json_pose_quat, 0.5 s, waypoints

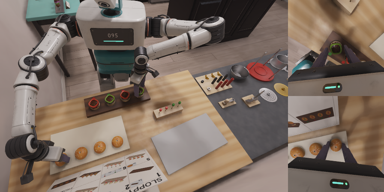R 650 -251 23, 0 -1 -100, -10 -99 1, 51. L 298 130 63, 0 0 -100, 88 -48 0, 67. Base. Camera 774 89 736, -54 8 -84, 7 100 5
{"right": {"position": [0.650, -0.251, 0.023], "rotation": [0.003, 0.999, -0.052, -0.002], "gripper": 0.051}, "left": {"position": [0.298, 0.130, 0.063], "rotation": [0.001, 0.861, 0.508, -0.001], "gripper": 0.067}, "base": [0.000, 0.000, 0.000]}

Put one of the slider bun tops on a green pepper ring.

{"right": {"position": [0.634, -0.233, 0.061], "gripper": 0.044}, "left": {"position": [0.319, 0.165, 0.083], "rotation": [-0.004, 0.888, 0.459, 0.033]}}
